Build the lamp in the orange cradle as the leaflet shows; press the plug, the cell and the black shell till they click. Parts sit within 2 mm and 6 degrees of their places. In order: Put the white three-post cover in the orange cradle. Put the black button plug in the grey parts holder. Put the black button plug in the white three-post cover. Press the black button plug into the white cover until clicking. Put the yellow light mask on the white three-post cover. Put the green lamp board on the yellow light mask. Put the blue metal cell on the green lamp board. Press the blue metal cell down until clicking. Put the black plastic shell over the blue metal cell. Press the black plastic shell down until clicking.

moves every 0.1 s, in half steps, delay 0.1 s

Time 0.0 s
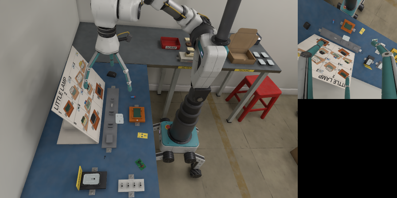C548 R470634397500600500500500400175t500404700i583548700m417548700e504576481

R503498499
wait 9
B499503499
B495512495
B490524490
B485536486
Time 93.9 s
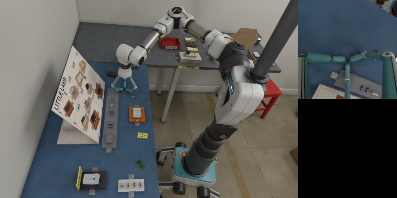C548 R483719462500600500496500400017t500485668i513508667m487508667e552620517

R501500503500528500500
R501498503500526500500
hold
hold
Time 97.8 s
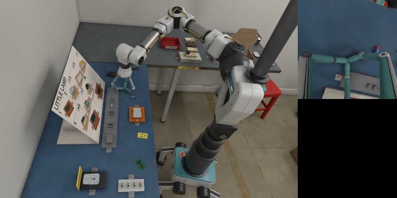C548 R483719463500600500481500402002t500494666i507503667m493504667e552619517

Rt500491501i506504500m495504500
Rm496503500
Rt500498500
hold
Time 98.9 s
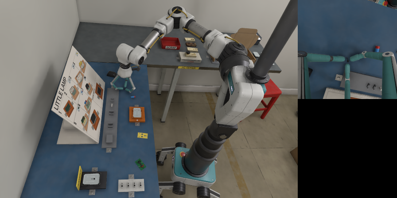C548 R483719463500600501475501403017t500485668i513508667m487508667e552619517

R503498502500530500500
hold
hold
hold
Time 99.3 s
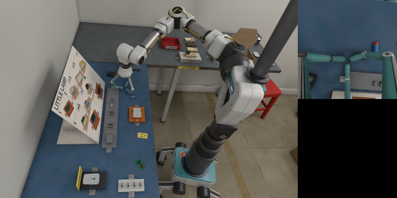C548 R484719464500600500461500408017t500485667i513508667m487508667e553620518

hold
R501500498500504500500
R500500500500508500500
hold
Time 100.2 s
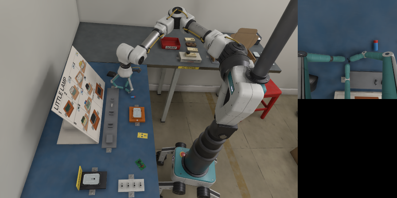C548 R484720464500600500457501410015t500486667i512507667m488507667e553620518

Rt500504500i496497500m504497500
Rt500505500i496498500m504498500
Rt500505500i496498500m504498500
Ri496498500m504498500
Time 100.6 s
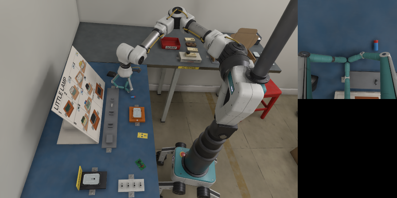C548 R483720464500600500457500410003t500494667i508504668m492504668e553620518

Rt500504501i500501500m500501500
Rt500500499i497499498m503499498
Rt500500499
hold
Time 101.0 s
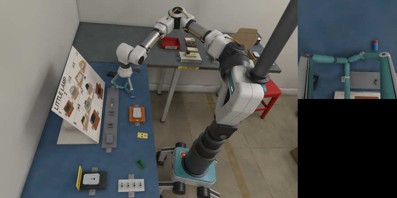C548 R483720464500600500457500409003t500495667i508504668m492504668e553620518

hold
hold
R501494498
R501488498
R502478497
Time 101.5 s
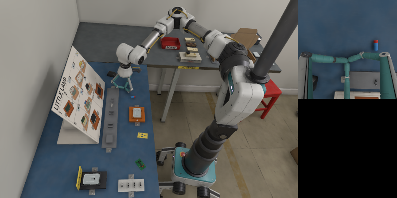C548 R483719464501600500457500409003t500494667i508503668m492503667e553620518

R502466497
R502460497e507480504
R502462497
R503472499
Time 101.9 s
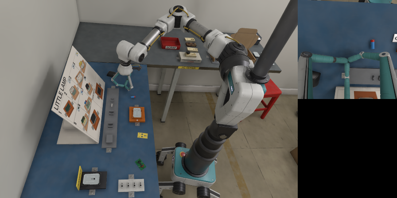C548 R483714464500600500457500410003t500494667i508503668m492503667e553617518

R503484499
hold
hold
hold
R506492485500494500500
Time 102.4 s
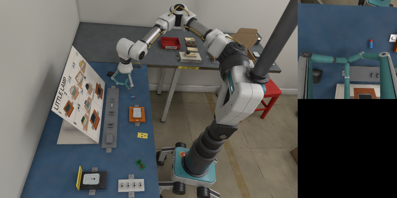C548 R484712464500600500457500409003t500494667i508503668m492503667e554616518

R511486469500486500500
R522476441499470502500
R533466415499456502500
R541462392500444500500e469480470
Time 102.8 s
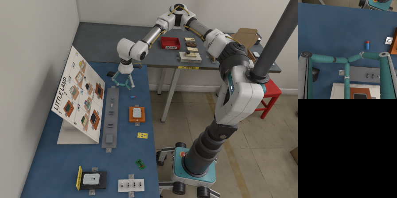C548 R486710458500600500467500406003t500494667i508503668m492503667e552615517

R548462377500438500500e460476461
R551470368500434500500e452480451
R552480366500432500500e449488448
R554494367500432500500e444498440
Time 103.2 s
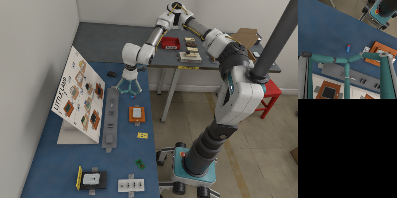C548 R493705439500600500501500400003t500494667i508503668m492503667e544611509

R552506371500436500500e443502435
R546514384500442500500e448506438
R539518405500452500500
R525520436500468500500
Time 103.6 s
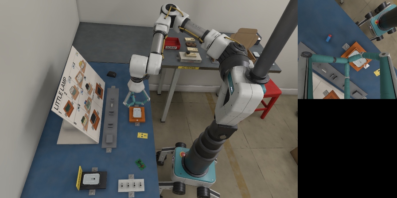C548 R500706418500600501536501407003t500494667i508503668m492503667e535611498

R516524465
R508518486498494499500
hold
hold
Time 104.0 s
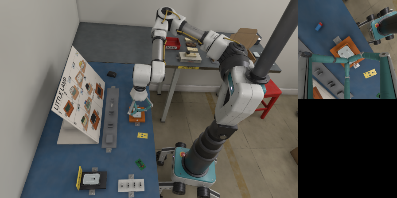C548 R503709412500600500546500411003t500494667i508503668m492503667e533614496

hold
hold
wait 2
R502502497500498500500
R500504496500496500500
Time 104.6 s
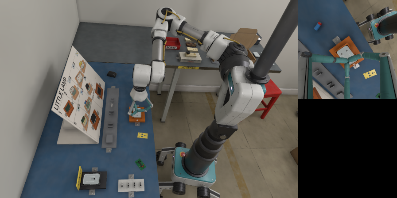C548 R503710412500600500546500411003t500494667i508503668m492503667e533614496

R500510496500494500500
R499512497502494501500
R501514498
R501514498
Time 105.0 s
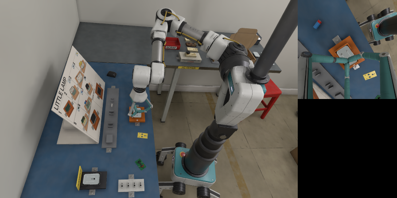C548 R503712412500600500549500413003t500494667i508503668m492503667e532615495

R501514498
R501512498
hold
hold
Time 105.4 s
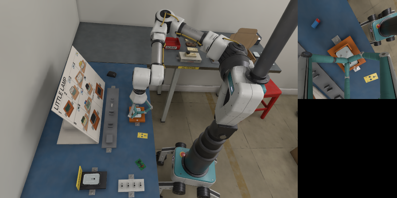C548 R503714412500600500549500413001t500494667i507504667m493503667e532616495

hold
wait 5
Rt500497501i500501500m499502500
Rt500494501i503502500m497503500
Rt500494501m496503501
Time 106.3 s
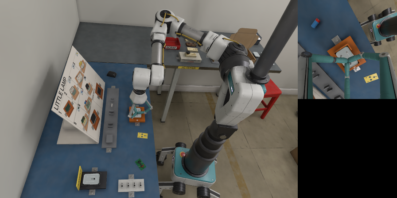C548 R503714412500600500549500413003t500493667i507504667m493503667e532616495

Ri503502500
Rt500498500
hold
hold
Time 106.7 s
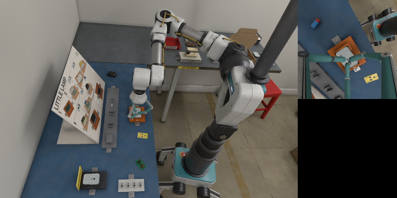C548 R503714412500600500549500413012t500488667i511506667m489506668e532616495

R502494497
R504486498
R501474498
R501462498
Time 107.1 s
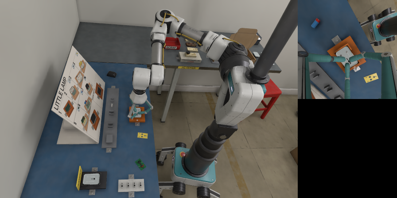C548 R503713412500600500549500413012t500487667i511506667m489506668e532616495

R501458498
R502464497
R504474498
hold
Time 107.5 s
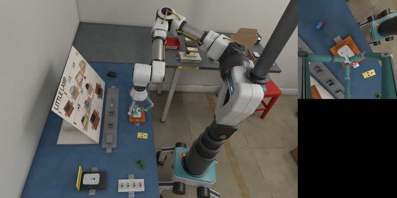C548 R503707412500600500549500413012t500487667i511506667m489506668e533613496

hold
hold
hold
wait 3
R501500498500506500500t500494500i505503500m495503500
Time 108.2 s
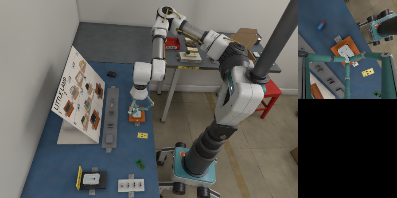C548 R503706412500600500549500413012t500487667i511506667m489506668e533612496

R503500499499516497500t500492500i507504500m493504500e502496501
R504504500499532497500
R508504502500548496500
R511508502503562495500
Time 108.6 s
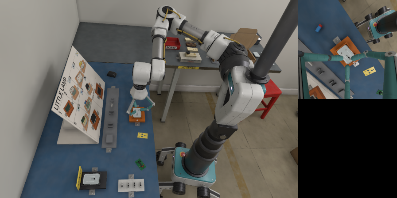C548 R503707412502600500532500405028t500479667i517510667m482510668e533612496

R511510502504572493500
R511510502504576493500
R510510503504576493500e500502500
R510508503506570494500
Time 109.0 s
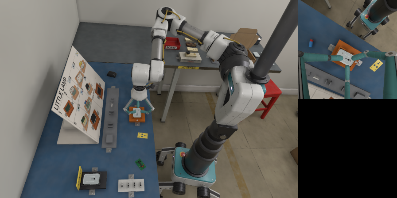C548 R505709413505600501495501400028t500479667i518510667m482510668e533613495

R510508503506562494500
R509510501505546496500
R507514500504532498500
R504518500501518498500
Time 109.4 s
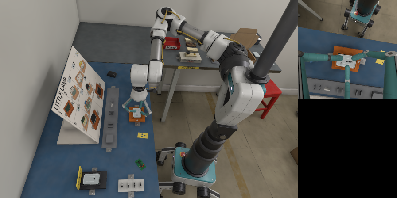C548 R506711414508600501466504406028t500479667i518510667m482510668e532613495

R503518499
hold
hold
R502500497
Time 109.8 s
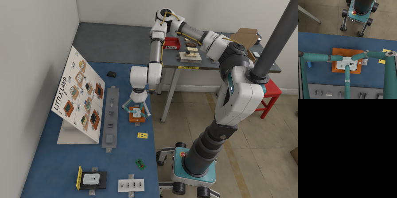C548 R507713414509600501462504407028t500479667i518510667m482510668e532615495

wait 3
R505498499
hold
R505498499
hold
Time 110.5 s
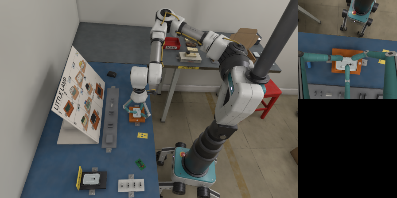C548 R507713414509600501463504407028t500479667i518510667m482510668e532615495

hold
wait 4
R504498498
hold
hold
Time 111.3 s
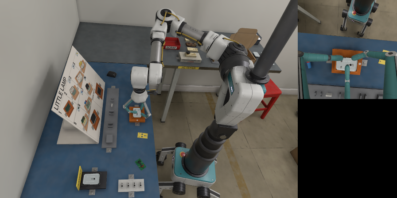C548 R507713414509600501463504407028t500479667i518510667m482510668e532615495

hold
hold
hold
hold
